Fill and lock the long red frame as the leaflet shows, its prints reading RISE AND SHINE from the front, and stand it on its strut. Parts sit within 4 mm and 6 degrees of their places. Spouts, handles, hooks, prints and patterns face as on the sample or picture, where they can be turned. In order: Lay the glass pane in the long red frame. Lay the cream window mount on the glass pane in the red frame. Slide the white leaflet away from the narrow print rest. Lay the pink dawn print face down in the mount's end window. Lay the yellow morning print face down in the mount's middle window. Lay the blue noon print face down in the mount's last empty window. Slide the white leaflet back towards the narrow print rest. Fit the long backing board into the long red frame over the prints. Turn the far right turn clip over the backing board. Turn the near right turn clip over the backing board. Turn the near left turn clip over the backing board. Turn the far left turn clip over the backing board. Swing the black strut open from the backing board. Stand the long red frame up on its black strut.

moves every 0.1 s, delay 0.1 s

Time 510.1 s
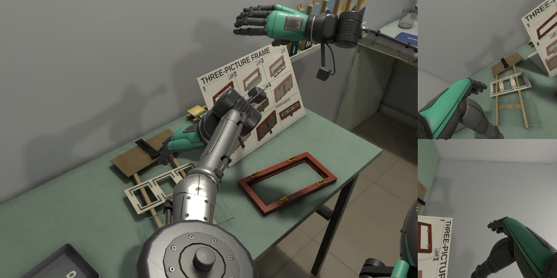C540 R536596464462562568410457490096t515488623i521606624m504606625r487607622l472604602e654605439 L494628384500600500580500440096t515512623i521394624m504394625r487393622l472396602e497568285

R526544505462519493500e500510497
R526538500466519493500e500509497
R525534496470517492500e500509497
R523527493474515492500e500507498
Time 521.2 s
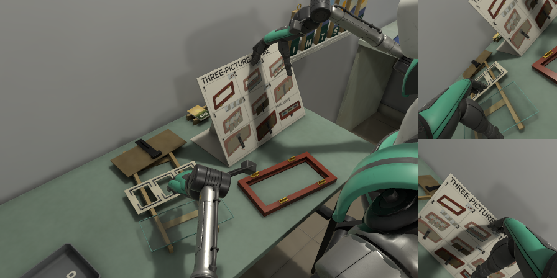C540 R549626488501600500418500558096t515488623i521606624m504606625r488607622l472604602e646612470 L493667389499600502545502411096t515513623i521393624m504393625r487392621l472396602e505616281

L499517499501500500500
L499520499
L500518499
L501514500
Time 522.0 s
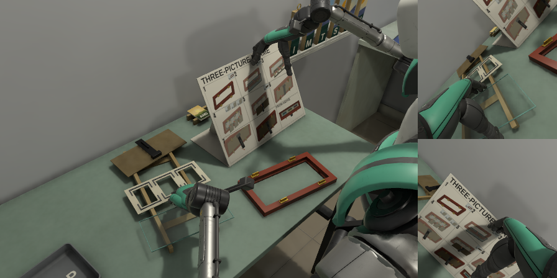C540 R549626488501600500418500558096t515488623i521606624m504606625r488607622l472604602e646612470 L493679389499600503545503411096t515513623i521393624m504393625r487392621l472396602e507619281

hold
Lt500495501i500503501m500503500r500502501l500503502
Lt500490502i500509502m500508501r500508501l500504502
Lt500493501i500511501m500511500r500511501l500504502
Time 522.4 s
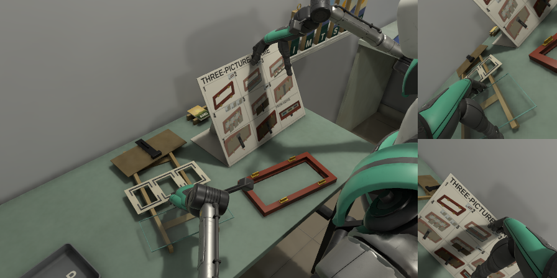C540 R549626488501600500418500558096t515488623i521606624m504606625r488607622l472604602e646612470 L493679389499600503545503411096t515510623i521397625m504396625r488395622l473399604e507620281

Lt500498501i500502500m500505500r500505500
Lm500499500r500499500l500503502
Lt500488504i500504501m500499500r500501500l500504502
Lt500481504i500510502m500503500
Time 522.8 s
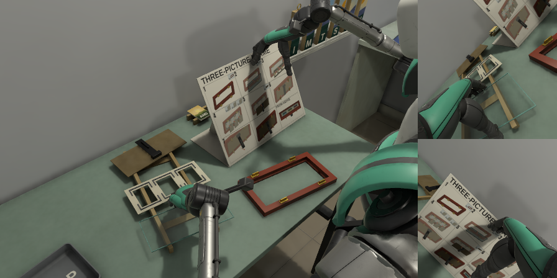C540 R549626488501600500418500558096t515488623i521606624m504606625r488607622l472604602e646612470 L493679389499600503545503411095t515509624i521398625m504400625r487399622l472403606e507619281

Lt500478504i499514503m500506501
Lt500479503r500504501
Lt500479503i500515502m500506500
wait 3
L501495500
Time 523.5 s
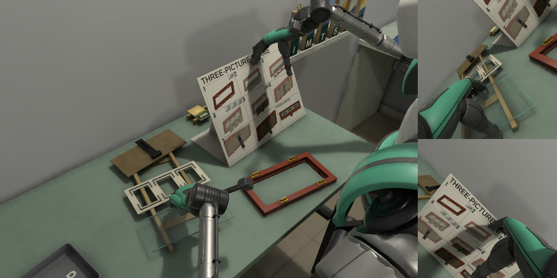C540 R549626488501600500418500558096t515488623i521606624m504606625r488607622l472604602e646612470 L493679389499600503545503411091t515507625i521400625m504402625r487400622l472404607e507619281

L501489500
L500480501
L502475505
L506478515501500499500
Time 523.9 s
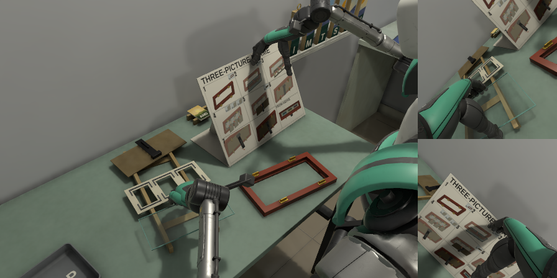C540 R549626488501600500418500558096t515488623i521606624m504606625r488607622l472604602e646612470 L493673390499600503545503411091t515507625i521401625m504402625r487400622l472404607e506618281

L511483526503499498500
L518490535504499498500
L526495539503499497500e496518535
L536497535503500497500e499518535
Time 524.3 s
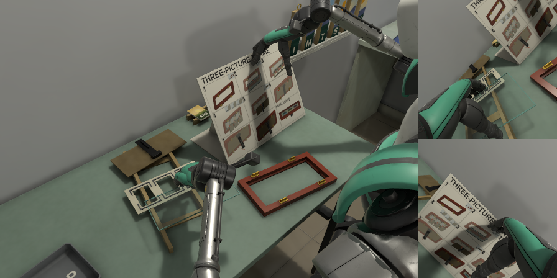C540 R549626488501600500418500558096t515488623i521606624m504606625r488607622l472604602e646612470 L499667402502600507546505412091t515507625i521401625m504402625r487400622l472404607e504624293

L544497530503500498500e503519531
L548497526503499499500e507519531
L549498524502499499500t499480502i499513502
L550498523502500499500
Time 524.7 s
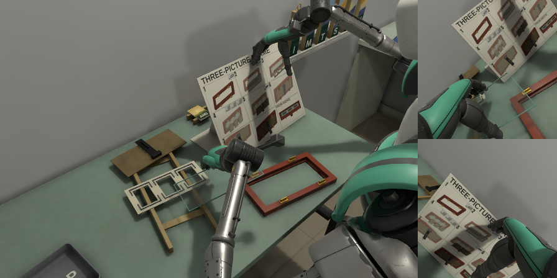C540 R549625488501600500418500558096t515488623i521606624m504606625r488607622l472604602e646612470 L519666415505599511548507412091t515507625i521401625m504402625r487400622l472404607e507632308

L551498522502500498500
L551498517503500498500
L552499511504499497500
L552500505504499496500e518515519
